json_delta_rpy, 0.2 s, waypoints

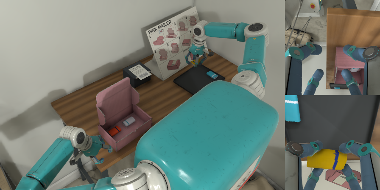R 461 -558 914, 2 1 -100, 72 69 2, 46, tips 0 -29 123, 24 0 122, 0 30 123, -31 0 123. L 365 164 893, -2 -47 -88, 72 60 -34, 50, tips 0 32 123, 32 0 123, 0 -31 123, -32 0 123. Base. Camera -217 481 1841, 52 -49 -70, -69 -72 -1

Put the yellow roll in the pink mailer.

{"right": {"position": {"x": -11.3, "y": 68.3, "z": 0.6}, "rotation": {"roll": 0.0, "pitch": -1.4, "yaw": 0.0}, "grip": 0.25, "thumb": {"thumb_x": 0.0, "thumb_y": 12.0, "thumb_z": -3.7}, "index": {"index_x": -9.0, "index_y": 1.0, "index_z": -3.0}, "middle": {"middle_x": -4.0, "middle_y": -18.0, "middle_z": -6.0}, "ring": {"ring_x": 20.8, "ring_y": 1.0, "ring_z": -7.0}}, "left": {"position": {"x": 0.5, "y": 0.1, "z": 0.6}, "grip": 0.40, "thumb": {"thumb_x": 0.0, "thumb_y": 0.1, "thumb_z": 0.0}, "index": {"index_x": 0.1, "index_y": 0.0, "index_z": -0.1}, "middle": {"middle_x": 0.0, "middle_y": -0.1, "middle_z": -0.1}, "ring": {"ring_x": -0.4, "ring_y": 0.0, "ring_z": 0.2}}}
